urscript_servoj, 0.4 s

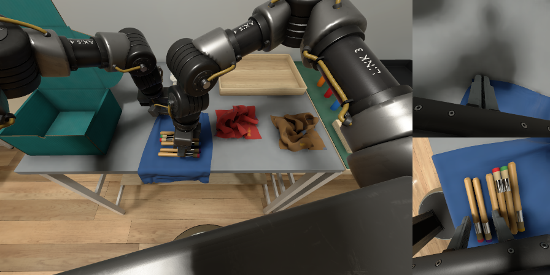R joints 103 8 -106 116 -63 -1 122, 425 -11 42, 5 18 -98, 97 -25 0, 40. L joints 100 2 -116 76 -61 4 -26, 624 36 15, 23 -5 -97, -22 -98 0, 2. Torso joints 629. Base. Head -14 55. Camera 119 -17 514, 56 -14 -82, -24 -97 0
servoj([1.7950, 0.1446, -1.8424, 2.0313, -1.1006, -0.0096, 2.1328]) # right
rq_move(162) # right
servoj([1.7523, 0.0269, -2.0273, 1.3242, -1.0621, 0.0689, -0.4553]) # left
rq_move(249) # left
set_torso([0.629])
set_base([0.000, 0.000, 0.0000])
set_head([-0.2435, 0.9610])

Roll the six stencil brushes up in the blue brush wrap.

servoj([1.7847, 0.1332, -1.8425, 2.0404, -1.1014, -0.0229, 2.1506]) # right
servoj([1.7485, 0.0258, -2.0289, 1.3204, -1.0595, 0.0690, -0.4575]) # left
rq_move(244) # left
